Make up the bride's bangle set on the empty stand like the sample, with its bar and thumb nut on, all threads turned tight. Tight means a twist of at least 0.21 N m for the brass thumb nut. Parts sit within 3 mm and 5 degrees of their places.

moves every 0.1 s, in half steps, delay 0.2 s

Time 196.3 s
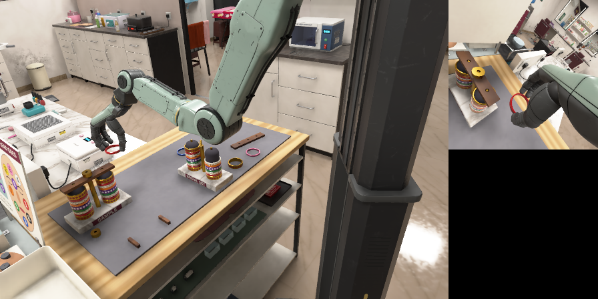C531 R393633488499600500404499528054t520516649i527589650m505589650r484582646e489590432

R558490503499536499500
R558492503500536497500
R560494504500534497500
R558494503501534499500
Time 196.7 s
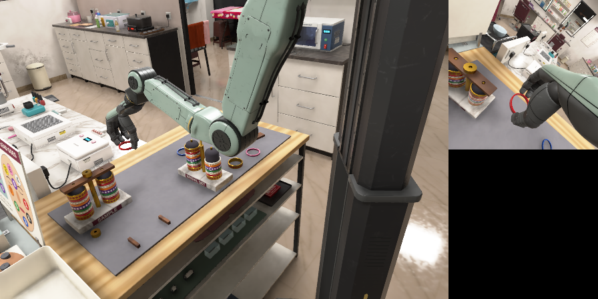C531 R406631488499600500416499554054t520516649i527589650m505589650r484582646e498595425

R558494503501536499500
R558496503500536497500
R560496504499536499500
R560496504499536499500
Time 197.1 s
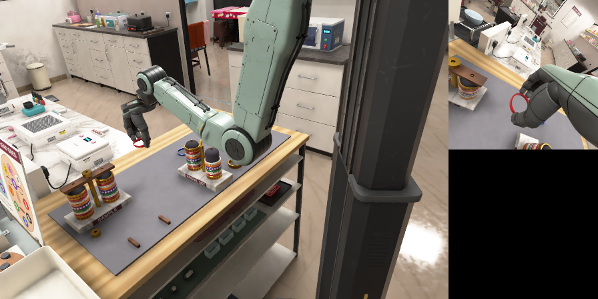C531 R419629489499600500433499575054t520516649i527589650m505589650r484582646e506598419

R558496503500534497500
R558496503500534497500
R558496503501536499500
R561496503500536497500
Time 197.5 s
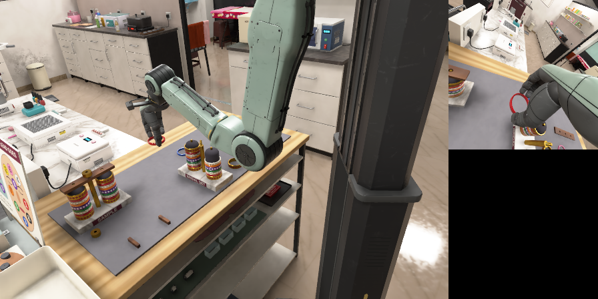C531 R432628490499600500456500590054t520516649i527589650m505589650r484582646e512599414

R559494501500536497500
R558494503500536497500
R557496504499534499500
R560498504499534499500
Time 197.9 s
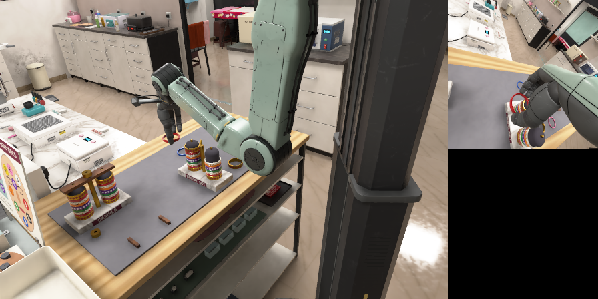C531 R445627490499600500482499598054t520516649i527589650m505589650r484582646e517600410

R560498504500536497500
R558500503500536497500
R558502503500536497500
R558504503500536497500
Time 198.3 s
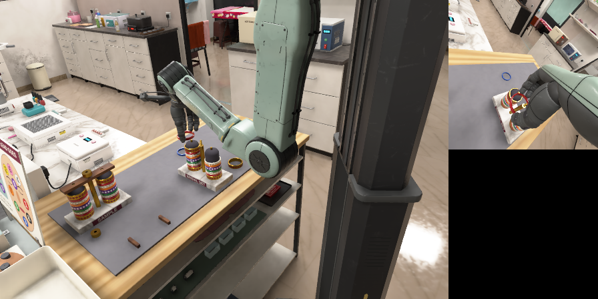C531 R458626491500600500509500600054t520516649i527589650m505589650r484582646e520601408

R558508503500534500500
R552514503500534500500
R545520502500536497500
R533524501500536497500
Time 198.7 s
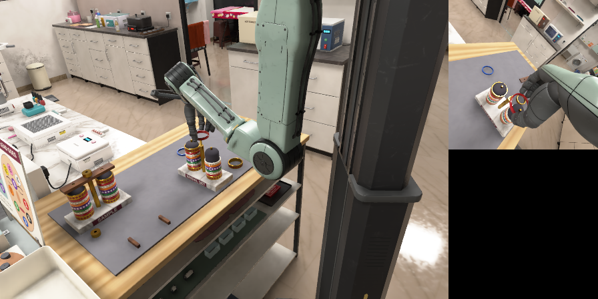C531 R471627491499600500536500593054t520516649i527589650m505589650r484582646e523601406

R520524502499534499500
R510520501499528499500
R503514500500518500500
R500508500500510500500
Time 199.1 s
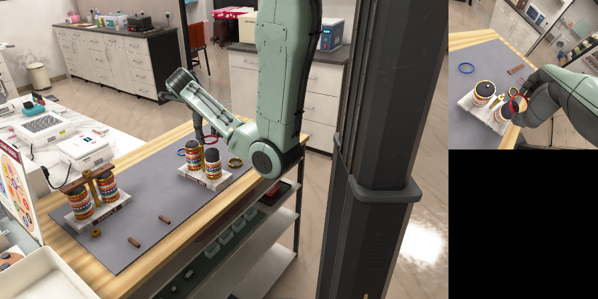C531 R478632492500600500559500581054t520516649i527589650m505589650r484582646e522601407

hold
hold
R501508501501500499500
R501518501500500497500
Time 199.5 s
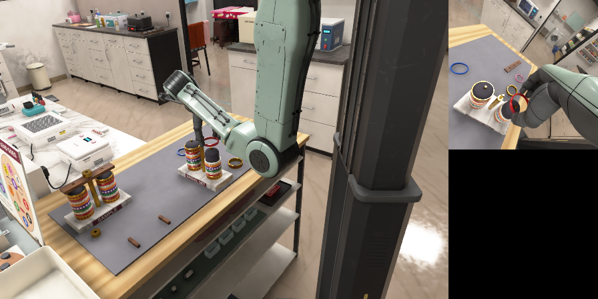C531 R478634492500600500564500577054t520516649i527589650m505589650r484582646e521601408

R500534500500500497500
R500544500
R500550500
R500550500
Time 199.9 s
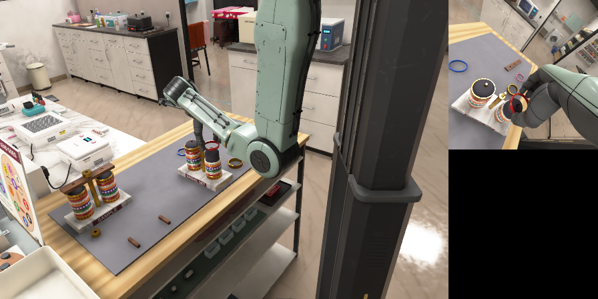C531 R478639492502600500564499576054t520516649i527589650m505589650r484582646e521601408

R500542500
R500532500
R500518500
hold
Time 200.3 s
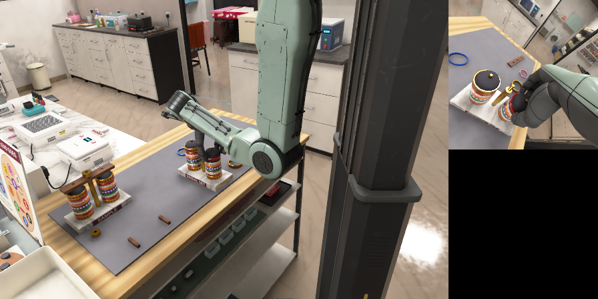C531 R478649492502600500564499577054t520516649i527589650m505589650r484582646e522601406

hold
Rt500503500m500498499
R500498500t500501500i500499500m500499500
Rt500499500i500501500m500501500
R500496500r500501500
R500494500t500499500i500501500m500501500r500502500
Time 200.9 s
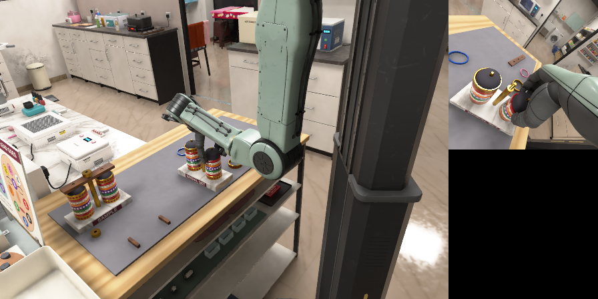C531 R478650492502600500564499577054t520515649i527589650m505589650r484582646e522601406

R500490500t500499500i500502500m500502500
R500472500t500497500i500503500m500503500r500504500
R501452501t500494500i500508500m500508500r500508500
R507430510t500492500i500512500m500511500r500513500
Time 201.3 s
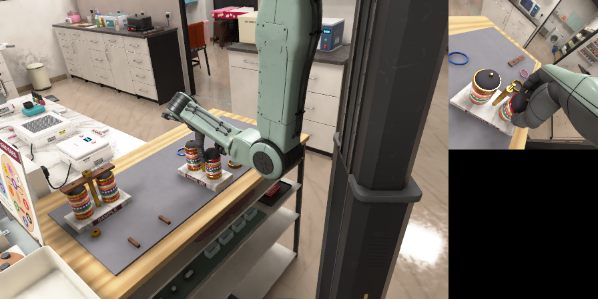C531 R478649492502600500564499577057t520514649i528590650m505590650r484584646e522601406

R518422522t500493500i500511500m500511500r500515500
R532444542t500497500r500513500
R547478558t499500500
R553514566t500502500
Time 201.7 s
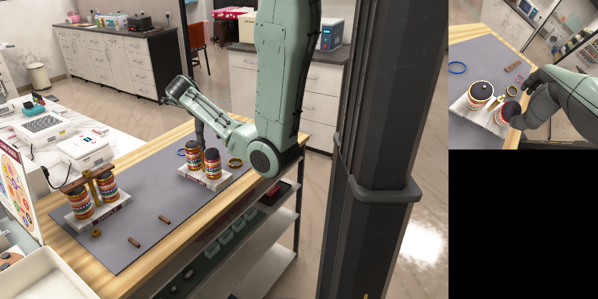C531 R480635494501600500564499577076t520507649i528602650m505601650r484597646e521601408

R551542565
R544566555501502501500
R535582544t500501500
R526594530
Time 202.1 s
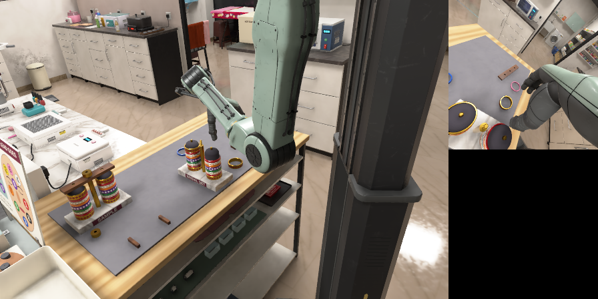C531 R491636508501600499564500577078t520507649i528604650m505604650r484604646e519600412

R516600521
R509598511
R506588506
R501564501
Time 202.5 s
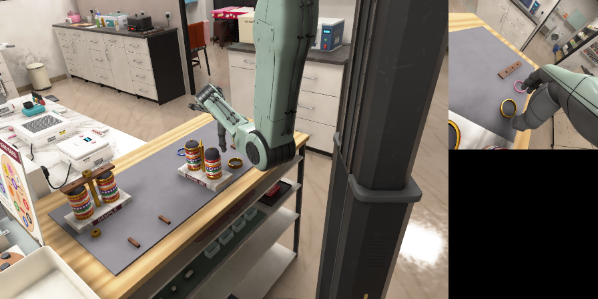C531 R497656515501600499565500576077t520508649i528604650m505604650r484604646e520600414

R500540500
R499520499
hold
hold
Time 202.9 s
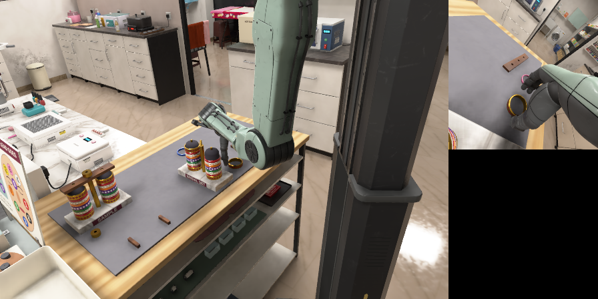C531 R497670516501600500565500576077t520508649i528604650m505604650r484604646e519600415

R501500499
R501502499t500502500m500498500r500499500
R503512500501502501500t500505500i500497500m500495500r500495500
R506522500t500508500i500493500m500491500r500492500
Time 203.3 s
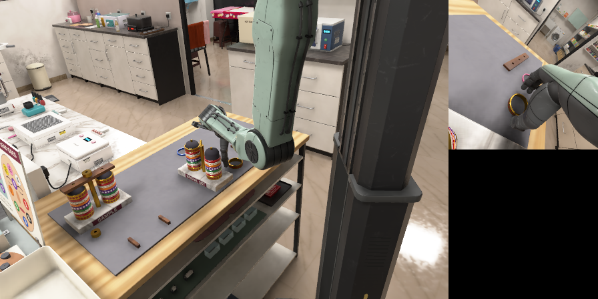C531 R497671516501600500565499576077t520508649i528604650m505604650r484604646e519600415

R504518501t500510500i500490500m500490500r500490500
R500510500t500511500i500490500m500489500r500489500
Rt500510500i500490500m500494500r500494500
Rt499503500i500495499m500498499r500495500
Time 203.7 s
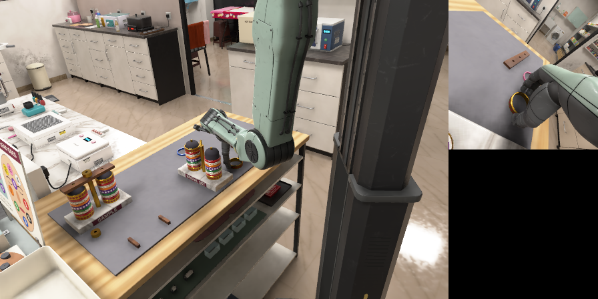C531 R498675516500600501566499575059t520517649i528596650m505594650r484595646e519600415

Rt500501499i500498499m500499499r500496500
Rt500505499i499497499m500498499
R500498500
R500496500t501507500i500496500m500497500r500498500
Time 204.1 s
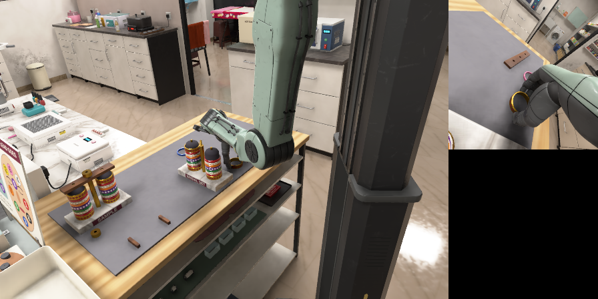C531 R498675516500600501566499575055t519518649i528592650m505591650r484588646e519600415

R500494500
R500488500
R500470500t500506499
R501450499
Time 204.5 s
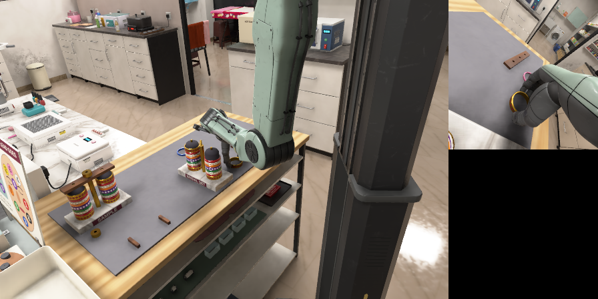C531 R498674516500600501566499575054t520519649i528592650m505591650r484586646e519600415

R497426494
R493408490
R484402482
R477404472
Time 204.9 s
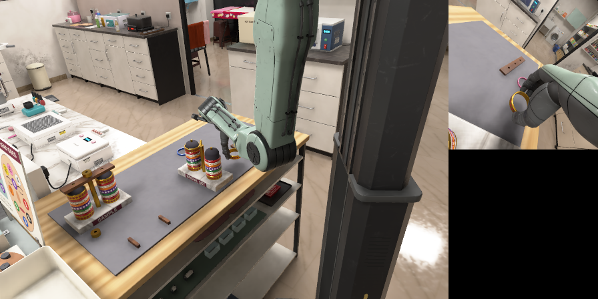C531 R497661516500600501566499575054t520519649i528592650m505591650r484585646e520600413

R466412460
R459420450
R452432440
R446446435
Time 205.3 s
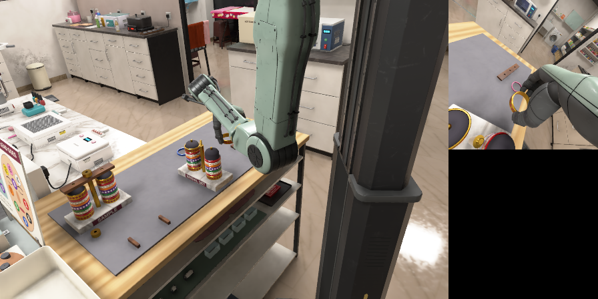C531 R492640508500600502566499575054t520519649i528592650m505591650r484585646e521600411

R449466438
R455488446
R471508464
R487520485
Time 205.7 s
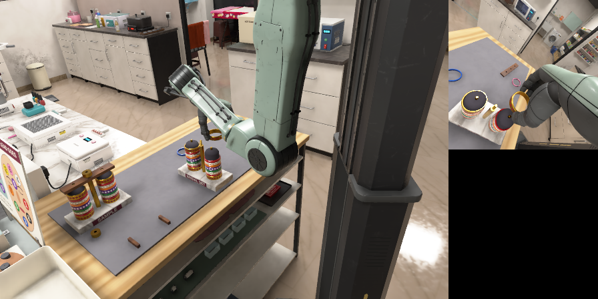C531 R481630495500600502566498575054t520519649i528592650m505591650r484585646e520601409

R497516494
hold
hold
hold
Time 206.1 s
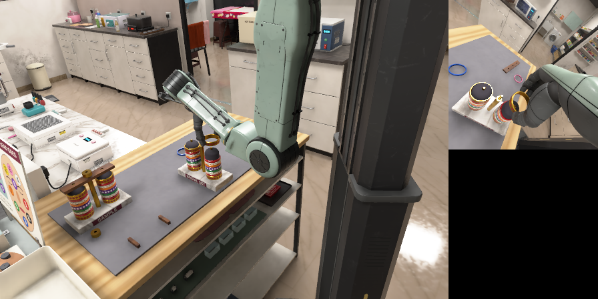C531 R478633491500600501566499575054t520519649i528592650m505591650r484585646e521601408

hold
R496506499
R494516497
R496528499
R499538499
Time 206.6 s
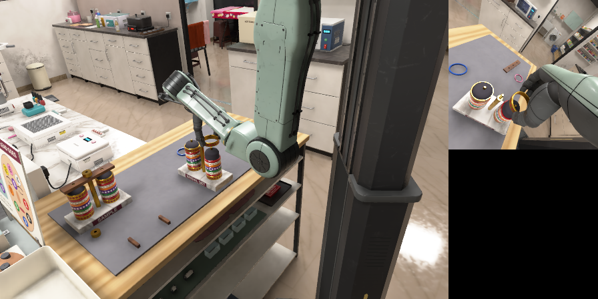C531 R478634491500600501566499575054t520519649i528592650m505591650r484585646e521601408

R499544499
R500544500
R500536500
R500528500
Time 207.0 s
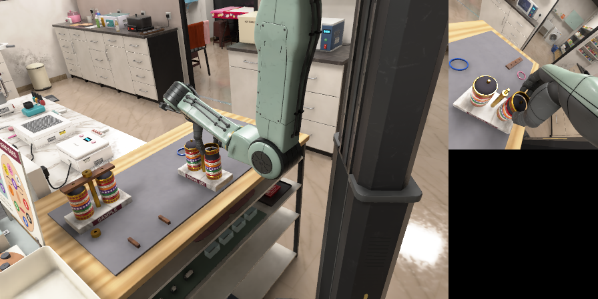C531 R477643491500600501566499575054t520519649i528592650m505591650r484585646e522601407

R499514499
R499504499
hold
hold
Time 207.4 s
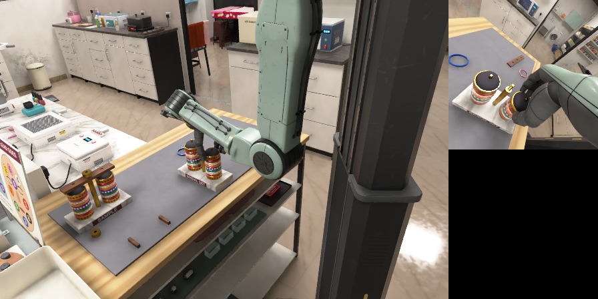C531 R477647491500600501566499575053t519519648i528592650m505591650r484585646e522601406

Rt500503500i500498500m500498500
R500498500t500501500i500500501m500499500
Rt500499500i500501500m500501500r500501500
R500498500t500499500
R500494500t500499500i500501500m500501500r500502500
R500488500t500498500i500501500m500502500r500502500
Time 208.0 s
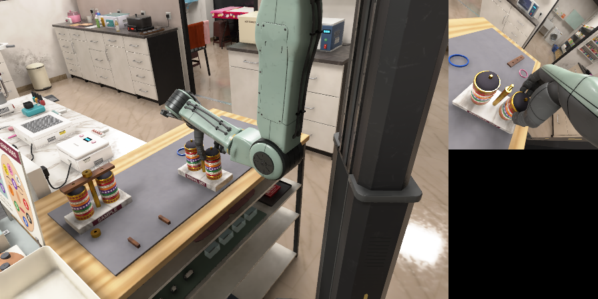C531 R477647491500600501566499575056t519518648i528594651m505592651r484586646e523601406

R500472500t500495500i500505500m500505500r500506500
R500454503t500492500i500507499m500509499r500512500
R508438518t500491500i500509499m500510499r500515500
R519432538t500495500r500512500
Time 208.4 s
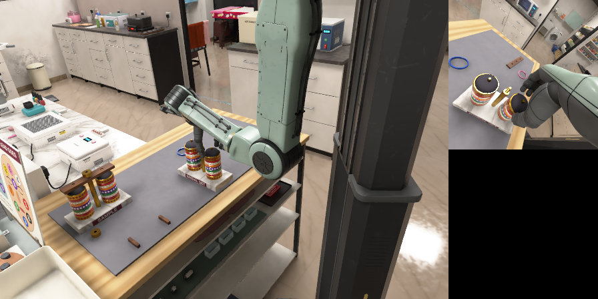C531 R477642491500600501566499576062t519515649i528597651m505596651r484590646e522601406

R530448556
R533472564i499501500m501501500
R527488553
R518496533
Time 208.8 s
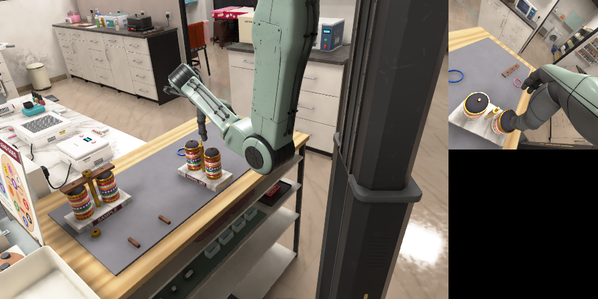C531 R482630500500600501566500575077t519508649i528604650m505604650r484604646e519600411

R507500513
R500500503
hold
R500500500
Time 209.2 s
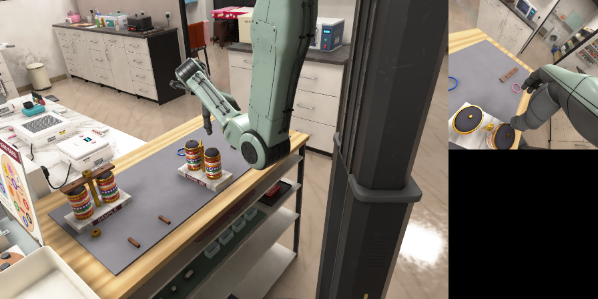C531 R485629507500600500566500575077t519508649i527604650m505604650r484604646e517600415

hold
Rt500498500i501503501m500501500r500499499
Rt500491501i502507502m500506501r500481495
Rt500484501i503515501m501514501r501454474
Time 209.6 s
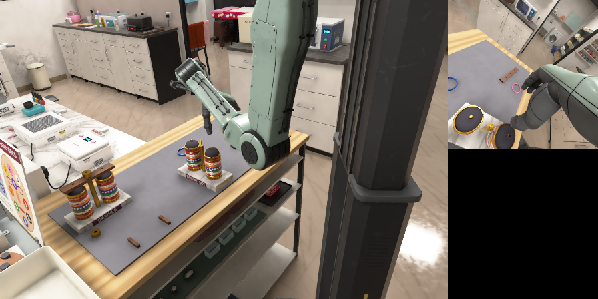C531 R485629507500600501566499575077t519508649i527604650m505604650r484604646e517600415

Rt501483499i503514499m502518500r502450452
Rt501488498i502510498m503515499r502465447
Ri501505498m502508499r502488464
Rt500497499
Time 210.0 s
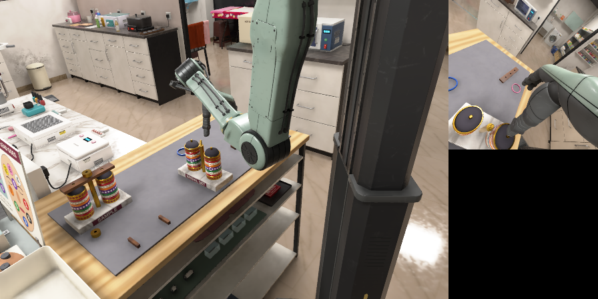C531 R485629507500600501566499575110t519491649i530620651m507620651r485553608e517600415

Rr500500493
Rr500501495
R501500501500498500500t500508501i500501499m500497500
R505504510500490500500t500511501i500498499m500494500
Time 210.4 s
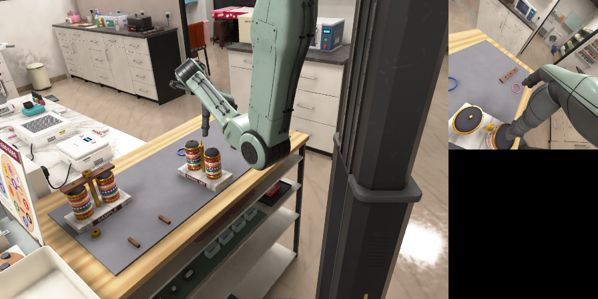C531 R485629507500600501566499575115t520487647i530620651m508625650r487548582e517600415

R510510521500480500500t500513501i500495499m500491500
R519516535500472500500t500511500i500494498m500490500
R527524547500466500500t500511500i500493499m500489500
R531528557500464500500t499511500i500491500m500489500
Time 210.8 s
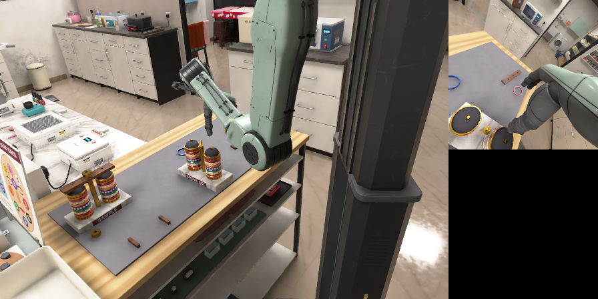C531 R487631510500600500557500582098t520500649i530615651m508618650r487549580e518600414

R533530564501464501500t500511500i501490500m500489500
R533530567503464500500t500511500i501489500m500489500
R533530564503464500500t500511500i500489500m500489500
R534532563503464500500i500489500m500489500
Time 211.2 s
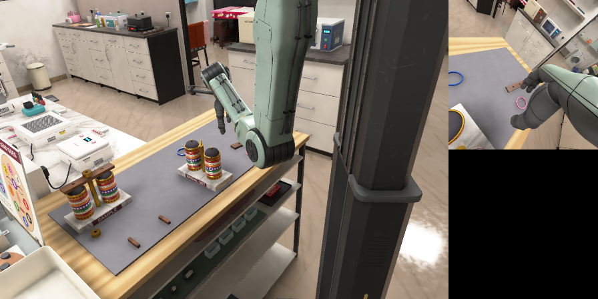C531 R493637523500600499533501594072t520513649i531603650m508604650r487549580e520600415

R534532563503466500500t500501500i500495500m500495500
R533534561501466501500t500501500i500495500m500495500
R531536563501464501500t500499500i500499500m500499500
R531540563503464500500t500505500i500497500m500497500r500500497
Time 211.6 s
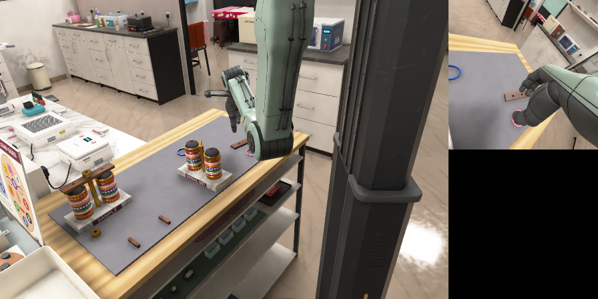C531 R501644537500600500506500600053t519521649i531592650m508593650r487549580e521599422

R531540560503464500500t500501500i500499500r500500501
R530544559501464501500t500501500i500498500r500500501
R528546554501466501500i500499500
R525548546503468500500i499500500
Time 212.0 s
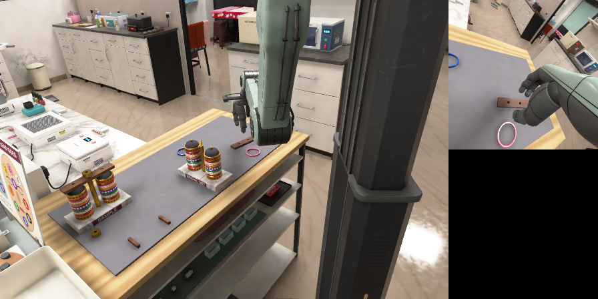C531 R507653550500600500479500598048t520523649i531590650m508590650r487548579e523596434

R521550539501468499500i500501500
R515548531500466500500
R510544521501466501500
R505534510503474500500
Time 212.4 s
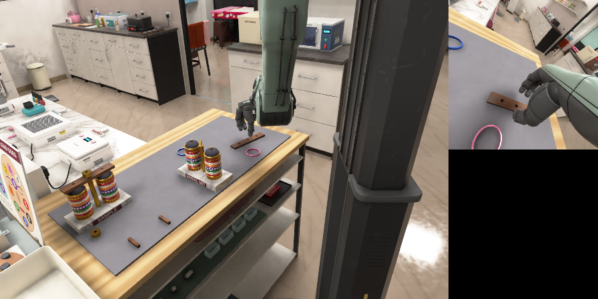C531 R513664560500600500455500589048t520522649i530590650m508590650r487549580e527590449

R503520503503486500500
R500506500500494500500
R499500499500498500500
hold
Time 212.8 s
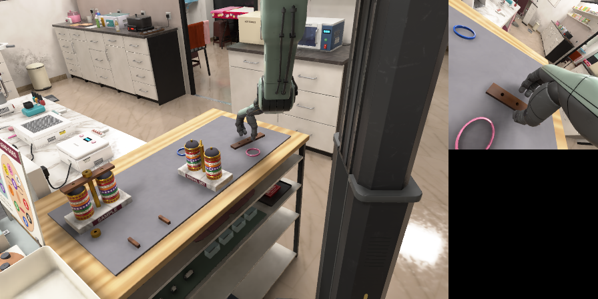C531 R514671562500600500441500581048t520522649i531590650m508590650r487549580e529584459

hold
R500520503t500502500i500498500m500498500
R502538504t500505500i500495500m500495500
R501530501t500508500i500491500m500492500
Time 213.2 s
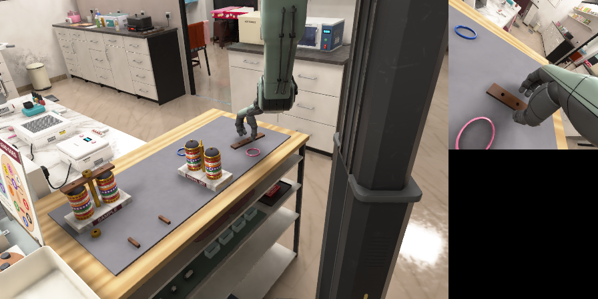C531 R514671562500600501440499580048t520522649i531590650m508590650r487549580e529584460

R501510501500500500500t500510500i500490500m500490500
R500510497t499512500i500489500m500489500
Rt499513500i500495500m500495500
R499512499t499508499i500495500m500495500
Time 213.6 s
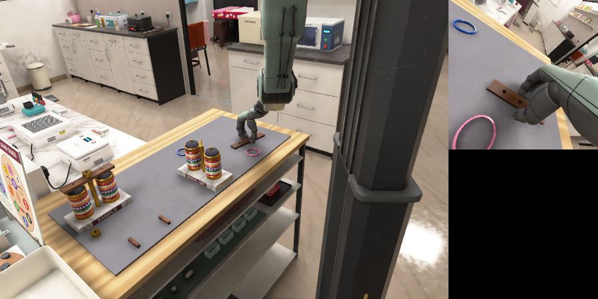C531 R514675562500600500440500580035t520526649i531580650m508580650r487549580e530581464

R497514500t499506498i500498499m500499499
R497516500t499509498i499497499m500497499r500500497
Rm500499499r500500496
R497510497m500498499
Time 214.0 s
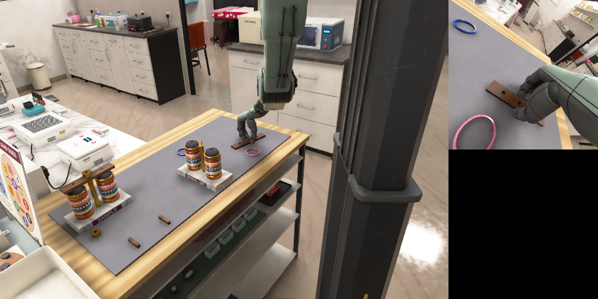C531 R514675562500600499441501580030t521526650i531575650m508575650r487549580e530580465

R497506497t499510498r500500497
R499502499r500500497
R499494499i500498500r500501497
R497478500501508501500
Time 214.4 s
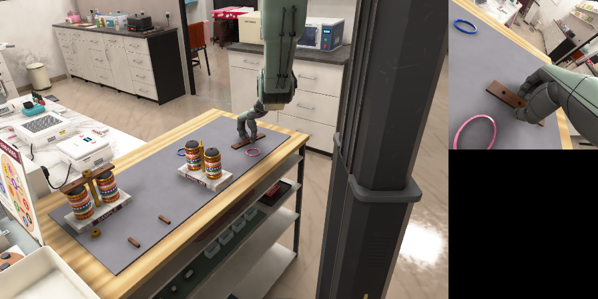C531 R514675562501600499440501580029t520527649i530575650m508575649r487549575e530581464

R497460497501516501500
R494450489501520501500
R488448481500522500500
R484448476500524500500
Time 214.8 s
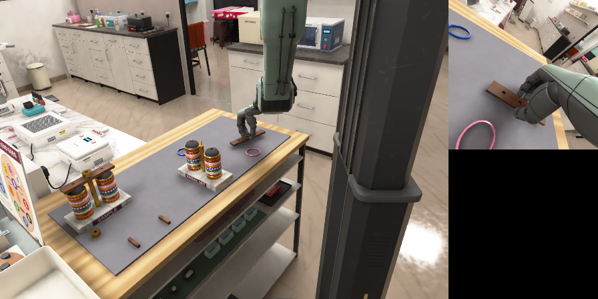C531 R513669562500600500447500585028t520529649i531576650m508576650r487550573e529585459

R477448470500526500500t501507499i500496499m500496499r500500499
R469450457500528500500
R463450449500530500500
R457450440499532499500
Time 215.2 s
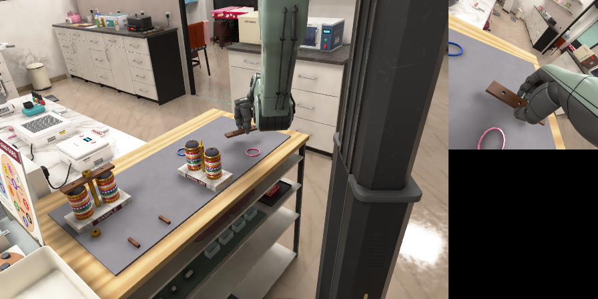C531 R509658556500600501464499593028t520529649i531576650m508576650r487550572e526592445

R453452433499534499500
R450456431500536500500
R450458431499536501500
R450460431497536500500
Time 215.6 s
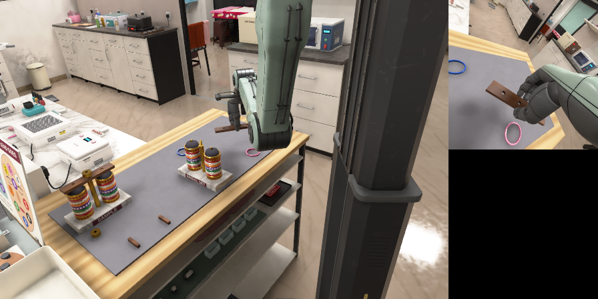C531 R500647542500600501488499599028t520529649i531576650m509576650r487550572e522597430

R449462429497534500500
R447462431497534500500
R449464429499536499500
R449464429499536499500
